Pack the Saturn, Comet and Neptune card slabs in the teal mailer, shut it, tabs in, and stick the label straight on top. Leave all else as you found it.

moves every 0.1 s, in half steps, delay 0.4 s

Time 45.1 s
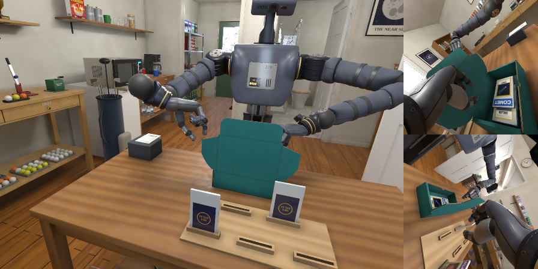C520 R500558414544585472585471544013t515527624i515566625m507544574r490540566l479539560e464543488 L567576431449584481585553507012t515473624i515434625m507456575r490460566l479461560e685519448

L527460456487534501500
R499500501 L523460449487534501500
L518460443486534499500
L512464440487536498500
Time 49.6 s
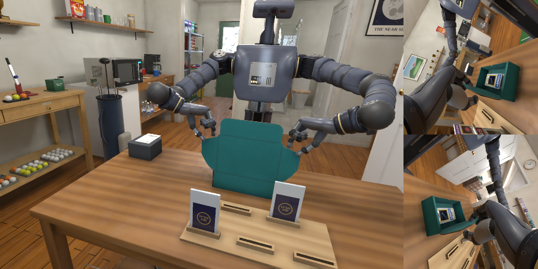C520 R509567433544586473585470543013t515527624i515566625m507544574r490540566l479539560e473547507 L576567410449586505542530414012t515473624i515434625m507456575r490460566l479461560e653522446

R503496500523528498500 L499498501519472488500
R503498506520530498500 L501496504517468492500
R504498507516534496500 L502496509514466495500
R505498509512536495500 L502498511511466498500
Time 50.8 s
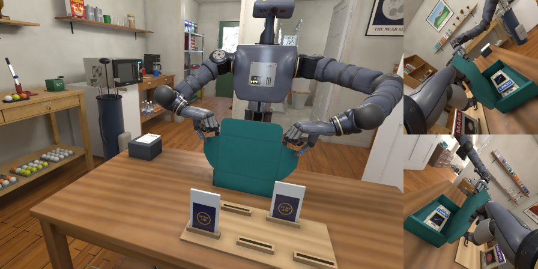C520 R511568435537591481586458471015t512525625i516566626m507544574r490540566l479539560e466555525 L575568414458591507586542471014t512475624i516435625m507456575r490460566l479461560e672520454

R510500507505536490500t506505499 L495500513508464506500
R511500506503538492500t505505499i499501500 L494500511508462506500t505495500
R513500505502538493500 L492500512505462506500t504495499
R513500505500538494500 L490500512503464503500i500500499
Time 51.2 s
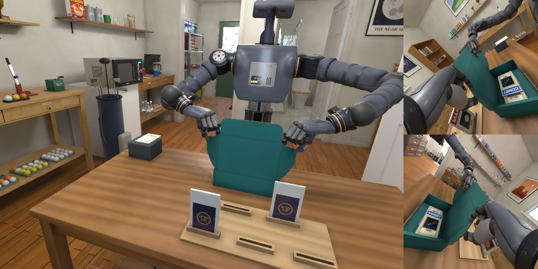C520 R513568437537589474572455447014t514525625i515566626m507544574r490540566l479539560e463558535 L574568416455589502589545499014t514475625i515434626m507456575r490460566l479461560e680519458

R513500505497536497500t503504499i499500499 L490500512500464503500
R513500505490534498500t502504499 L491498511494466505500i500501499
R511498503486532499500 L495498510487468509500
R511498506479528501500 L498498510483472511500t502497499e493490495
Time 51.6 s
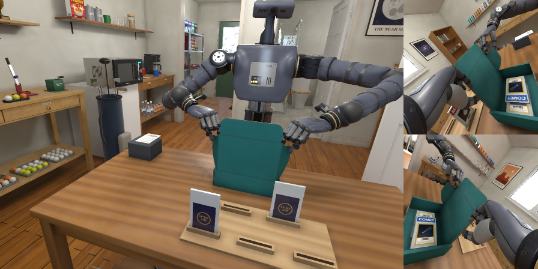C520 R515568438533588466552453429013t516527625i515567626m507544574r490540566l479539560e462560543 L573568418452588493584548525013t516473625i514432626m507456575r490460566l479461560e684512460

R511498506475528499500t501500499i499502500 L498498510480474513500t501500499i500498500e503532500
R511500506475528499500i499503500 L497500508478472515500t501501499i500497500e506556500
R508500503476530498500t501499499 L495500507482470516500t501501500e500558500
R507500502479530492500t501500500i500501500 L497500506486470518500t501500500i500498500e492548494
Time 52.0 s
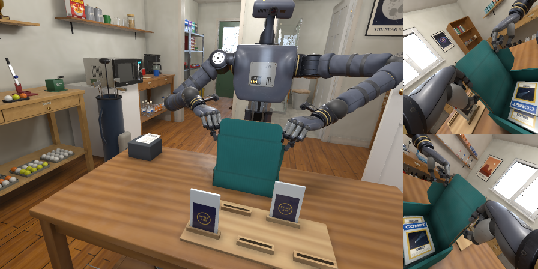C520 R517568438525584452534446423013t516528624i515567625m507544574r490540566l479539560e467567549 L571567420451584477573554542012t516472624i515433625m507456575r490460566l479461560e681502458

R504500502482530489500t501497500i500503500 L496498504491472519500t502503500i500496500
R503502500488530484500i501502500 L496500504498472521500t502503500i500497500
R500502500492530480500t502498500 L496500501503472521500t502503500i500498500
R499504499497528476500e610532510 L500500500509472522500
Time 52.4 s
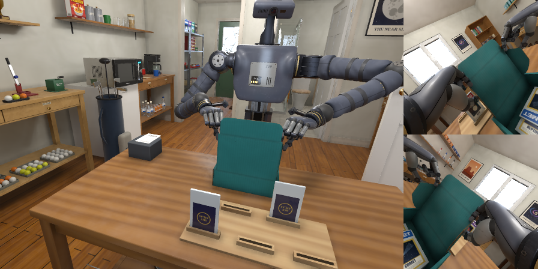C520 R519566438514573433517432429017t515524624i514570625m507544574r490540566l479539560e485581557 L571567421449574456556568548016t515475624i515430625m507456575r490460566l479461560e681513458

R499504499501528475500t503498500i500503500e589520502 L500500500513474523500t503504500i500497500
R497504497504526472500t503498500e572512496 L500502497517476522500t503504500
R497504497507524472500t503498500e560508488 L497502494520478519500t503504500
R496506496511520471500e543504482 L499502493525480518500
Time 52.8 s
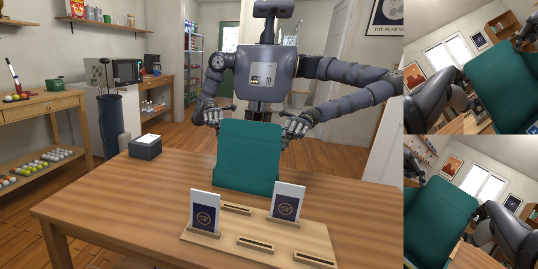C520 R519566438508565425493425434023t515520624i515572625m507544574r490540566l479539560e508590561 L571566421449566445534575557022t515479624i515428625m507456575r490460566l479461560e677521456

R495506494514516471500t503497500i500503500e524502473 L500502492528484515500t503504501i500498500
R495506491521510473500e495500462 L499504490532490511500
R495506488525504474500t503497501e468496453 L496504490534496507500
R495506488528500477500e450490448 L496504487534500504500
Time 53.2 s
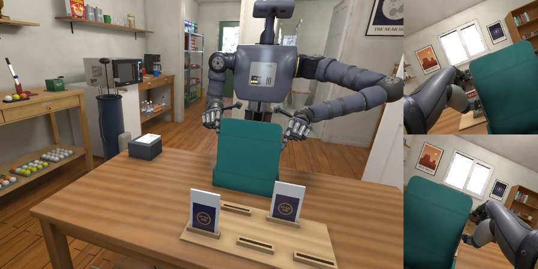C520 R518566438508566425467431436026t515518624i515575625m507544574r490540566l479539560e520592559 L571567420449566445512569571027t515483624i515425625m507456575r490460566l479461560e674524455

R495508491528498480500e444488451 L498504489531502501500
R497506494522496485500e451488461 L498502491525504501500
R499504496515498489500e466490474 L499500496517504501500
Rt502499500 L500500497508502500500t502500500
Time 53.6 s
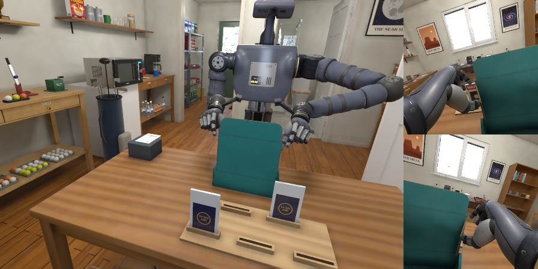C520 R517567437517573434450449430030t515515624i515577625m507544574r490540566l479539560e515591550 L572568419447574458502551586030t515485625i515423625m507456575r490460566l479461560e674521455

hold
Rt502500500 Lt502499500
hold
R500500500500498500500 Lt502498499
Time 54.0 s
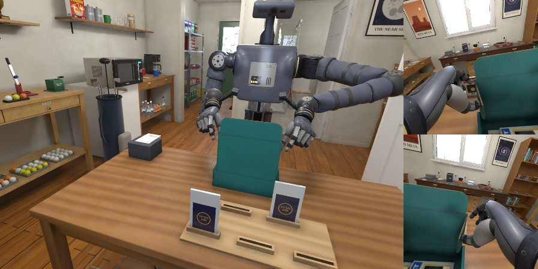C520 R516569436526580445447464423030t515515625i515577625m507544574r490540566l479539560e507589545 L571569418446579472504536593031t515486625i515423625m507456575r490460566l479461560e676518455

R500500497504494499500 L497500500503504500500
R499502496507490499500t501499500 L496502498506508497500
R500502494511484498500 L496502496512516495500t502499500
R502504493517476495500 L493504495516522494500e506464500
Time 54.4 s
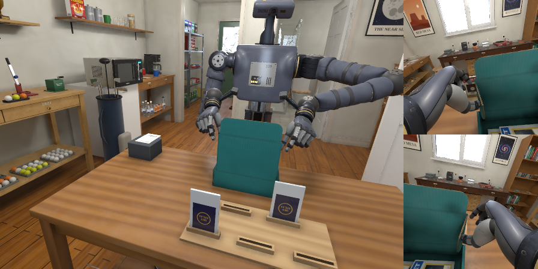C520 R516569436526580445447464423029t516516625i515577625m507544574r490540566l479539560e507589545 L571569418446580472504536593030t515485625i515423625m507456575r490460566l479461560e676517455

R502504493519470497500 L493504495517528492500
R502504493517468498500t501503500i500497500 L492504497516530491500t501497501i500504500
R504504499513468499500t500505500i500496500m500500499 L491504502512532492500t500497500i500503500m500500499l500500499
R507502502507468502500t501511499i501491499m500500497r500500498l500500498 L493502507505534493500t500492499i501509499m500500497r500500498l500500498
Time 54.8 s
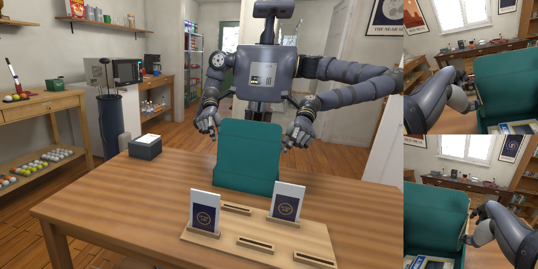C520 R517569435532583454455471416029t515516624i515577625m507544574r490540566l479539560e500586540 L571569417446582482514529595029t515484624i515423625m507456575r490460566l479461560e677513456

R511504506503466506500t501517497i501485497r500500497l501500497 L494502511499534493500t501485497i502515497r500500497l501500497
R514504509500466508500t501499500i500501500m500500501r500500501l500500501 L495504515493534493500t502485497i502515497m500500497
R515506516495470510500r500500502l500500502 L496506522489532494500t501503501i499496501m500500502r500500501l500500501
R516510523491474511500t501491501i499508502l500500502 L499510531486528497500i499490502l500500502
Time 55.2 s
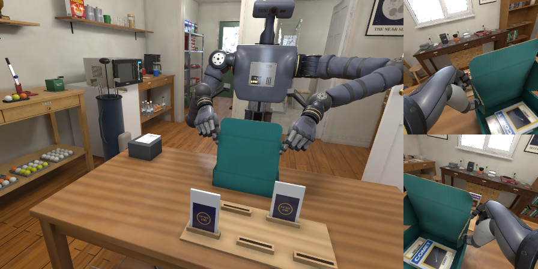C520 R518570435541586471473481406027t515518624i515575625m507544574r490540566l479539560e493582536 L569570418449586501534519592025t515481624i515425625m507456574r490460566l479461560e676507455

R517518533484480512500t502494501i500503501 L504516540482522498500t501511502i498488502
R517522539477486510500 L508522544477514502500t502508502i499496501r500500501
R517526542474492507500i500499500 L511526544474508507500t503505501
R515530540473496506500t502499500 L512530540471504510500i500502500
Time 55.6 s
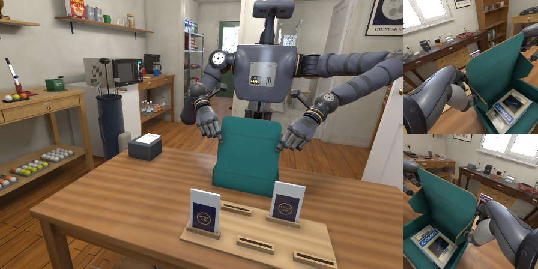C520 R521571438541589481500479402022t514521624i515573625m507544574r490540566l479539560e485578537 L569571422456589509559522578014t514474623i516433624m507456572r490460564l479461558e675501455

R510536537473494509500t503500500i500498500 L514534536471506510500t504500500
R506538533473492512500t503501500m499500500 L513536532471508507500t503499500i501502499e530570538
R504540529472490514500t501502500i500497500 L510538526470510506500t503498500i501502499
R505542526472490514500t500507499i501493499m500500499r500500499l500500499 L509538522470508506500i501503499
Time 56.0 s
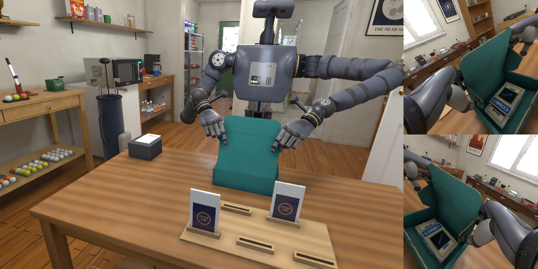C520 R524576446537588470511464408028t514517625i515576626m507544574r490540566l479539560e486582553 L570576431454589498565536567027t514483625i515425626m507456574r490460566l479461559e684516461

R505542520475494512500t499511498i501490498m500500497r500500497l501500497 L511534517473504506500t500495499i500505499
R504542516477498508500t500510498 L511522509477498505500m500500499r500500499
R502534509484500506500t501506499i501492499m500500497r500500497 L509490495484490504500t500498500i500501500m500500499r500500499
R498524504490500504500t502501500i500496499m500500497r500500497l500500497 L504456483493482504500t500504501i500495501m500500501r500500501
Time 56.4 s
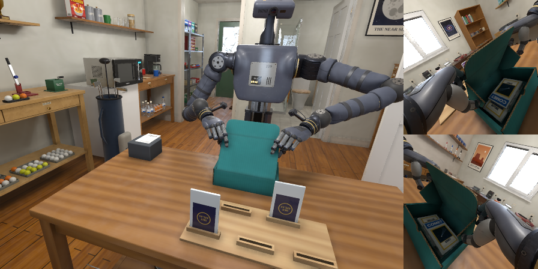C520 R525584452531583454522447418028t516516625i515576626m506544574r490540566l479539560e485581568 L573583436449584482567553552027t516484625i515426625m507456574r490460566l479461559e689531469

Rt502499501i500498500m500500497 L492432477498476504500t500507501i500491501m500500501r500500501
Rt502498501i500499500m500500497r500501498l500501498 L478424479501474501500e477474464
R499502496504502499500i499499500m500500499l500501500 L457428491504474499500t500502499e453482446
R497498494t501498500i499500500m500500501r500501501l500501501 L439436504507476499500e428496436
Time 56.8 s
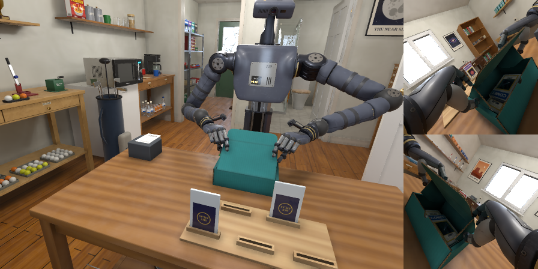C520 R526590455527577443527437427020t514522623i516572625m506544571r490540563l479539557e484579575 L575584437447578468563562547022t516480624i515429625m507456573r490460565l479461559e691535473

R497492494507502499500m500500502l500500502 L424448518509480498500e407506431
R497488494510500496500m500500503r500500502 L415456529509482495500t499500500
R499484493512500495500t501501500l500499502 L411462536512484492500
R498482491513502496500m500500502r500499502 L406468540515484489500e351504444
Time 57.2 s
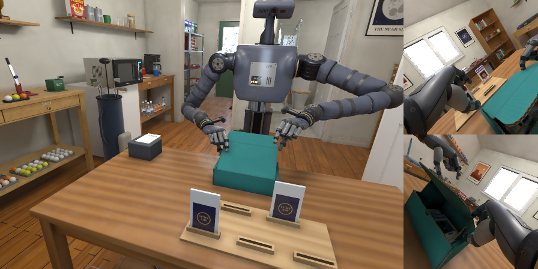C520 R526590455528577443526437427023t514520624i515572625m506544568r490541561l479540555e485579575 L569569434453579460553562559032t516486625i515421625m507456574r490460566l479461559e682532463

R498482491511502498500e509510478 L406476540519482488500e339498455
R499484493510500496500e505506479 L410482541522480485500e340496473
R498482491510500493500m500500501 L425490542522480485500e359498491
R495482494510500491500 L442496537520484487500
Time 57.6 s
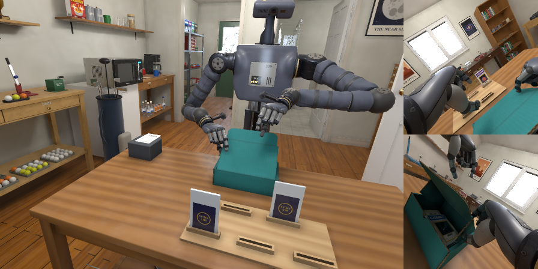C520 R525588454529580448525441423024t514519624i515573625m506544571r490541563l479539557e486580571 L551560440461584461547554570032t515486624i515421625m507456574r490460566l479461559e654534450

R489484494512500484500t500499500i501500500m500500501l501500501 L465504527516488488500
R485488495514500477500t500497500i500503500m500500502r500500502 L484508518512492492500
R480492496513502469500t500495500i500505500l500500502 L495506510
R479500498513502467500m500500502 L500504503
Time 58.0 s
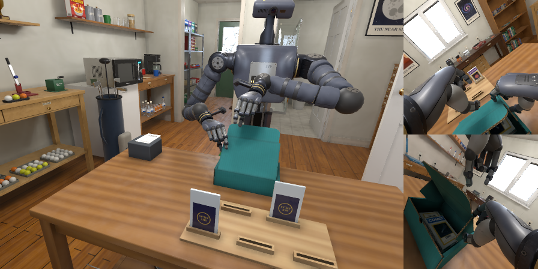C520 R525584452532583455522447418023t515520624i515573625m506544572r491540564l478539557e485581566 L533557450476592470541537583032t515486624i515421625m507456574r490460566l479461559e624534447

R483508496514502465500t500495500i500505500l500500501
R486512494514502465500t500496500
R489516494514500465500t500495500i500504500
R492516494513500464500i500503500
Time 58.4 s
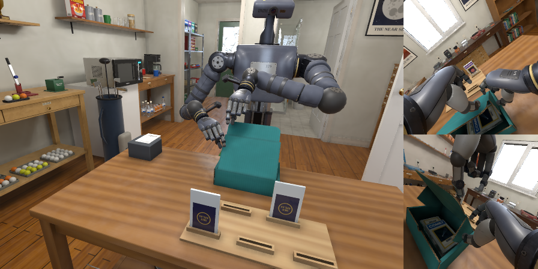C520 R522582452548579462512452413028t515517624i515577625m506543574r491540566l479539559e482579565 L530558453482595476538529588032t515486624i515421625m507456574r490460566l479461559e619535448

R492516494513502464500t500494500i500506500
R492516494514502465500t500497500i500503500
R493516495514502465500t500494500i500506500
R493514495514502465500t500497500i500503500
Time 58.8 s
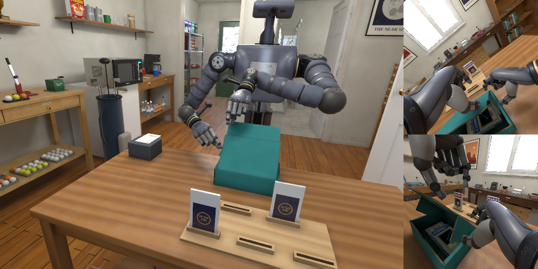C520 R520584451567567470499459409035t515512624i515581625m506543574r491540566l479539560e482579564 L530558453482595476539529587032t515486624i515421625m507456574r490460566l479461559e619535448

R494514497514500465500t500495500i500505500
R494512497513500467500
R497512497514502465500t500495500i500505500
R497514497514502465500t500497500i500503500
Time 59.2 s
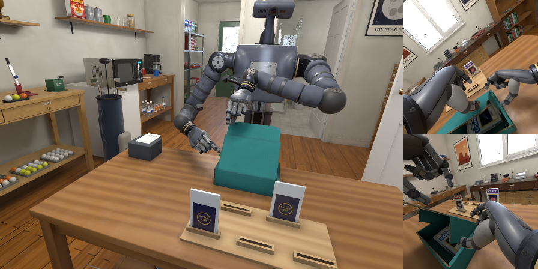C520 R519587450583550474488470405043t515507624i515587625m506543574r491540566l479539560e486581563 L530558453482595476539530587032t515486624i515421625m507456574r490460566l479461559e619535448

R497522500513502467500t500495500i500504500
R497530500511502471500i500503500
R500530500509500478500
R500522500506500483500
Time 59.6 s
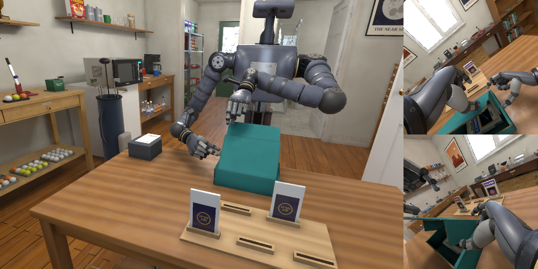C520 R518589449593529478481484403051t515502624i515592625m506543574r491540566l479539560e490584561 L530558453482595476539530587032t515486624i515421625m507456574r490460566l479461559e619535448

R500512500
hold
hold
R506502503500504500500
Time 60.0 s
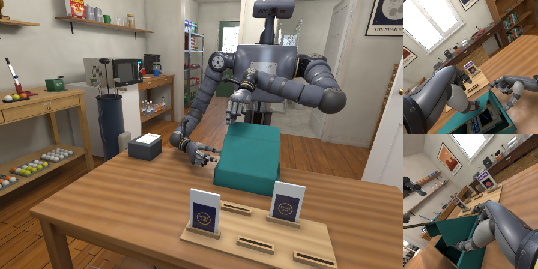C520 R518594449597511478479495402056t515498624i515595625m506543574r491540566l479539560e495586560 L530558453482595476539530587032t515486624i515421625m507456574r490460566l479461559e619535448

R510502507503512500500
R515504511504522499500
R518504511504528499500
R520504507504532499500
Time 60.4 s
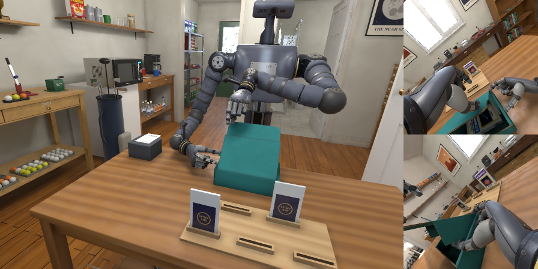C520 R518595449597509478478496402056t515498624i515595625m506543574r491540566l479539560e495586560 L530558453482595476539530587032t515486624i515421625m507456574r490460566l479461559e619535448

R518504502504534499500
R515506502504530499500 L501502501
R511508503506524497500 L504504507
R506510503509514498500 L509514519497502500500
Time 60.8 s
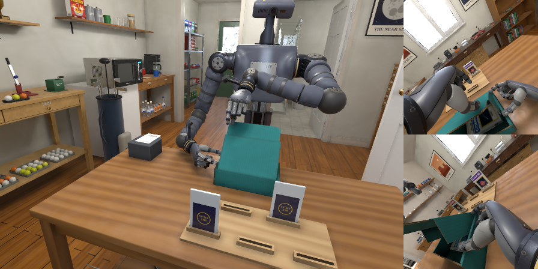C520 R521596450592509462462499407056t515498624i515595625m506543574r491540566l479539560e502587570 L530558453482595476539530587032t515486624i515421625m507456574r490460566l479461559e619535448

R503512503509506498500 L514524530494502503500
R503514503506500497500i499500500 L518536538491502505500
R501514501506500497500 L518546540488502505500e502524509
R501514501 L514550533486502505500t500502500
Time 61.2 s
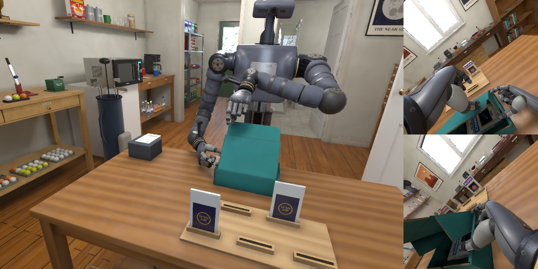C520 R523597450583510445444504417057t515498624i515596625m506543574r491540566l479539560e507588576 L531559454481595476539530587032t515486624i515421625m507456574r490460566l479461559e619536449

L510550523483500508500t499504500
Rt504501501 L504552510481500509500
R501510501i494499500 L500552500480500508500t499508501
R501510504t504501501i493498500 L498544489480500508500t499509501
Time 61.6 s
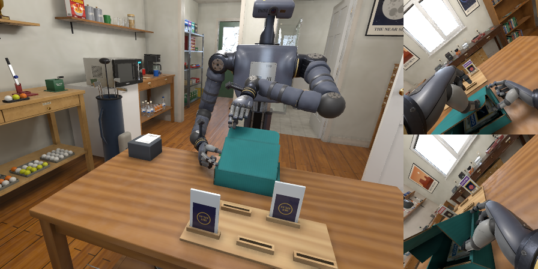C520 R524598450582511443443506418057t512497624i520596626m506543574r491540566l479539560e507588576 L534567462478592469539538584028t516482624i515421625m507456574r490460566l479461559e620541450

R501510504507498499500t505499501i492500500 L495536483480500508500t499510501
R498510504506492497500t505498500i491499500 L494528479481500506500t499510500e509522510
R495512507506486497500t505498500i490499500 L494522479484500506500t499508500e514526512
R491514505506478497500t504499500i492498500 L494516479488500505500e512522510
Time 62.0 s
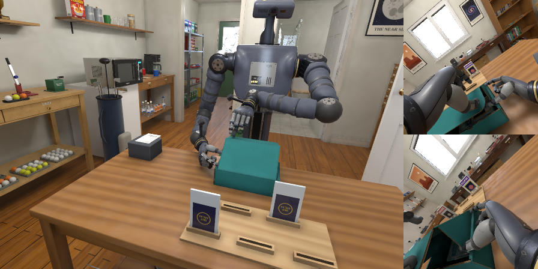C520 R524598451582510444443506418058t512498624i520597626m506543574r491540566l479539560e507588577 L535576464471585456536552578027t515481624i515421625m507456574r490460566l479461559e620546453

R487514507504470496500t500504501i495493501m500500499r499500499l500500499 L495512480490500504500t500497500i500502500e511518509
R486514505504468496500t499510502i496487502m500500497r500500497l500500497 L496512484490500504500t500494500i500504500r500500499e509520510
R487512504506470497500t499516502i496480502l501500497 L499516490488498505500t501487499i501509499m500500497r500500497l500500498e507522513
R493512504506480497500t500515501i497479502m500500497r500500497 L501520499487498507500t501482499i501514498l501500497e508526517
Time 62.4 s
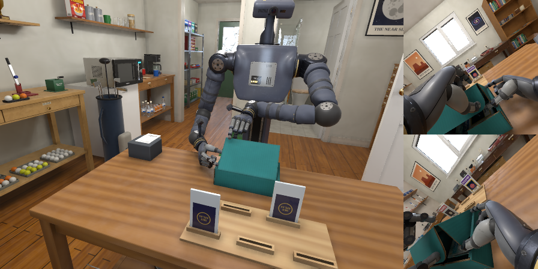C520 R524598452586510449449506414061t516496625i519600626m506543574r491540566l479539560e504587575 L534580461467578447533563571036t515490624i515421625m507456574r490460566l479461559e622551455

R497510506504488499500i496482501m500500497r500500497l501501497 L504522504484500506500i501511498m500500497r500500497e508530520
Rt499506500i496488500m500500497 L504524507484500506500t501494500i500505500m500500497r500500497l501499497e508530520
Rt499501500i496492500m500500497r500500497 L504526507486500505500i500505499m500500497r500500497e506530521
Rt500497500i496496500m500500497r500500497l500500498 L504526510488500505500t501500500i500508499m500500497r500499498e508530523
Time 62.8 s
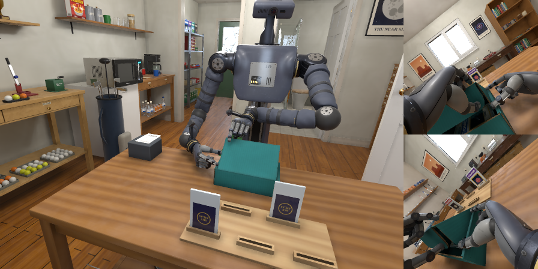C520 R521598453594509467467506406049t516505626i520594627m506543572r490540563l479539557e498586569 L534583459465573441531569566028t515485624i516427625m507456573r490460565l479461558e624555458

Rt500494499i496499499m500500497l500500498 L507528510491500502500e508530523
Rt500492499i496501499m500500497r499501498l500501498 L508526512501500499500t500498499e512524519
Rt500491499i496502499m500501499r499502500l500501500 L508524512512500492500t500496499i502518498m500500499r500499499l500500499e516520518
Rt500491499i496503500m500500501l500500501 L508520509522500488500t500495499i502523498e521520516
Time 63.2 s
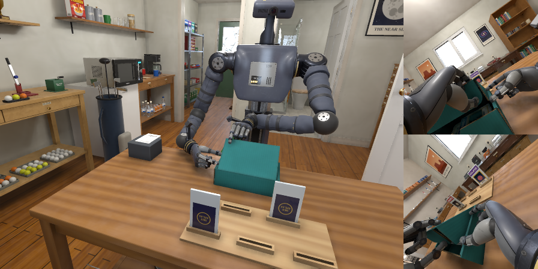C520 R521598453595508470469506405042t515510627i520591627m506544568r490540560l479540554e497586568 L534586461461564434527577558023t515477624i515422626m507456569r490460561l479460555e625561462

Rt500491499i496504499m500500503r500500503l500499503 L510520507532498484500t500495500i502526498m500500498r500499498l500499499
Ri496505499m500500504 L510524507535500482500t500495499i502529497l500499499
R500508500t500490499m500500504r500499503l501499503 L510532507533500483500i502533497m500500498r499499498l500499499
R497504497503496500500r500500503 L510544507529500484500t500495499m500499498l500500499
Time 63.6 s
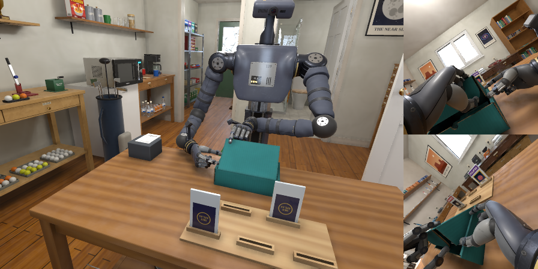C520 R521598453595508470469506405045t515508626i520591627m506544565r490541558l479541553e497586568 L535588463461565435528576559026t516475623i514411625m507456568r490459560l479460554e628565465

R496498493499496501500m500500502l501500502 L510556507526500484500i503539498r500499498l500500499
R493490490493494504500m500500502r500500502 L507562502523498487500t499493498i503537498l500500499
R489478488487496507500t500501499i497500499l500500501 L501544499519498491500t499480496i503528498m500500499e503504506
R487466495485500511500t500508500i499492500 L501536499l500499499e501500501
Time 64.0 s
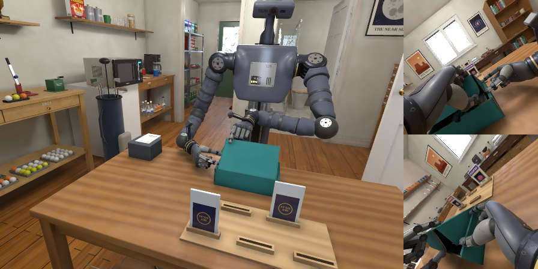C520 R521598453595509470470506405045t515507626i519592627m506544570r490541562l479539556e497586568 L536588466467579449533561572026t517470622i514402624m507456566r490458558l478459553e630566466

R486458502489506515500t500514501i500485501m500500497r500500497l500500498 L501524499509500495500i503531496m500500499r499499499
R478458509495516521500t500500499i500500499m500500502r500500502l500500502 L500510497
R472458514499522523500t500504499i500497499 L500496494
R469462520500526524500t500504499i500495499 L502484496504500496500
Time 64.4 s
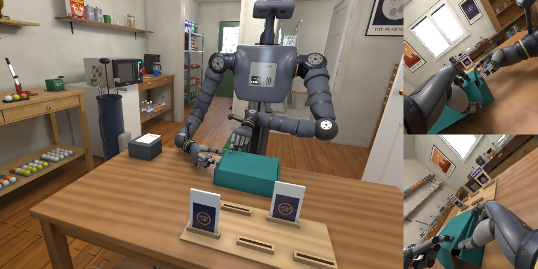C520 R520596452596510472472500404055t515499625i516595626m506544572r490541564l479539557e497586566 L538598468472587459537549579041t517491625i514413625m507455564r490457557l478459552e631568467

R468468521499526525500t500509500i500489500 L500472494506498492500
R465474524499524525500t500511500i500488500 L498452491509498486500t500487498i501510498m500500499
R461476528496524525500t500510500i500488500 L499432493512500481500t499512502i498483503m499501511r501503510l501503508e468472477
R459480532495524527500t500509500i500495500 L503422489515502475500t499515503i498482504e466460469
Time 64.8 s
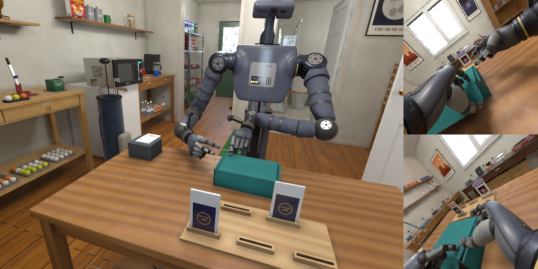C520 R514586454588524460461490408043t515507625i515586626m506544573r490540565l478539559e490582576 L538599468473588461537547580032t516486625i515423625m507455563r489457556l478458551e631568467

R465488527496518522500t500509500i500494500 L506432486514504477500
R482496513t500503499i500493499 L503464492m500500502r500500502
Ri500498500 Lt500502500i500499500m500500501r500500501
R499502499500500500500t500502499i500497499
